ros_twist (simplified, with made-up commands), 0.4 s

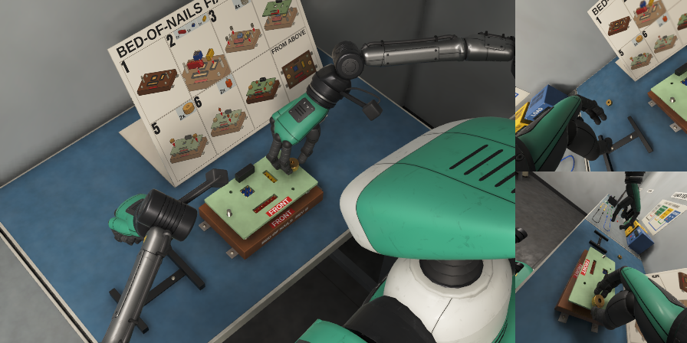R 436 -152 77, 1 7 -100, 24 97 8, 22, tips 15 28 124, 24 63 126, 6 66 126, -10 42 56, -22 42 51. L 464 163 141, -4 -2 -100, -100 9 4, 32, tips 15 -23 124, 24 -71 125, 7 -70 125, -10 -40 66, -22 -39 60. Camera -102 498 1156, 42 -43 -80, -73 -68 -1

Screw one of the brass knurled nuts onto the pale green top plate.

right_twist: {linear: {x: 0.000, y: 0.001, z: 0.000}, angular: {x: 0.00, y: 0.00, z: 0.00}}
right_gripper: {position: 0.040}
right_thumb: {thumb_x: 0.000, thumb_y: -0.017, thumb_z: 0.000}
right_index: {index_x: -0.002, index_y: 0.030, index_z: -0.003}
right_middle: {middle_x: 0.000, middle_y: 0.021, middle_z: -0.003}
right_ring: {ring_x: 0.000, ring_y: -0.005, ring_z: 0.015}
right_little: {little_x: -0.001, little_y: -0.002, little_z: 0.010}
left_twist: {linear: {x: 0.000, y: 0.001, z: 0.000}, angular: {x: 0.00, y: 0.00, z: 0.00}}
left_gripper: {position: 0.033}
left_thumb: {thumb_x: 0.000, thumb_y: 0.000, thumb_z: 0.000}
left_index: {index_x: 0.000, index_y: 0.000, index_z: 0.000}
left_middle: {middle_x: 0.000, middle_y: 0.000, middle_z: 0.000}
left_ring: {ring_x: 0.000, ring_y: 0.000, ring_z: 0.000}
left_little: {little_x: 0.000, little_y: 0.000, little_z: 0.000}
